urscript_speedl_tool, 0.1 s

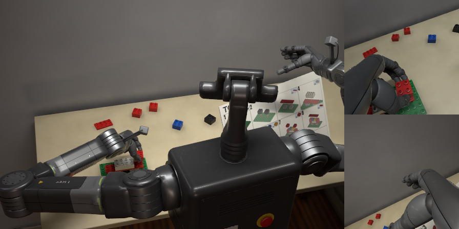R 370 914 1266, -87 43 24, 27 1 96, 96, tips 15 -12 123, 21 106 124, 4 106 125, -13 107 122, -28 104 102. L -80 1219 1144, 41 91 9, 21 0 -98, 25, tips 12 -26 124, 24 -66 125, 6 -67 125, -10 -43 55, -22 -41 51. Base. Camera 1297, 2 67 74, 100 -3 0

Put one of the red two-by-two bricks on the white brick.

speedl(in_tool([0.000, 0.000, 0.000, 0.00, 0.00, 0.00]), a=5) # right
rq_move(0) # right
set_thumb([0.000, 0.000, 0.000]) # right
set_index([0.000, 0.000, 0.000]) # right
set_middle([0.000, 0.000, 0.000]) # right
set_ring([0.000, 0.000, 0.000]) # right
set_little([0.000, 0.000, 0.000]) # right
speedl(in_tool([0.000, 0.000, 0.000, 0.00, 0.00, 0.00]), a=5) # left
rq_move(228) # left
set_thumb([0.000, 0.000, 0.000]) # left
set_index([0.000, 0.000, 0.000]) # left
set_middle([0.000, 0.000, 0.000]) # left
set_ring([0.000, 0.000, 0.000]) # left
set_little([0.000, 0.000, 0.000]) # left
set_base([0.000, 0.000, 0.00])
